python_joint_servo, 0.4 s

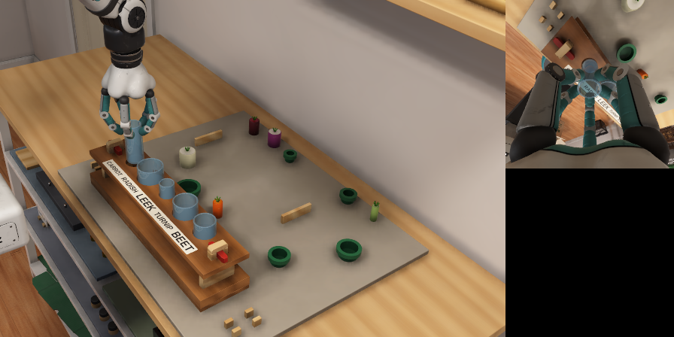R joints -18 12 124 0 43 109, 461 129 1042, 0 1 -100, -3 -100 -1, 32, tips 0 -27 146, 25 -8 146, 14 18 146, -13 18 146, -23 -7 146. Torso joints 754. Base. Camera 3 -905 1729, 49 65 -58, 82 -58 4
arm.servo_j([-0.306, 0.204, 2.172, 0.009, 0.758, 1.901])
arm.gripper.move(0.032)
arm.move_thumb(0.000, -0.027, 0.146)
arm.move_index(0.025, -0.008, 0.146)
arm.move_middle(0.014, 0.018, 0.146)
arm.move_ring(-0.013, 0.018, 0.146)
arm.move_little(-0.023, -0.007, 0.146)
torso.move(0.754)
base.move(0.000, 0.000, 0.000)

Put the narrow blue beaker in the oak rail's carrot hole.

arm.servo_j([-0.301, 0.222, 2.177, 0.020, 0.737, 1.884])
arm.gripper.move(0.017)
arm.move_thumb(0.000, -0.018, 0.143)
arm.move_index(0.014, -0.004, 0.141)
arm.move_middle(0.007, 0.009, 0.140)
arm.move_ring(-0.006, 0.008, 0.140)
arm.move_little(-0.011, -0.004, 0.141)
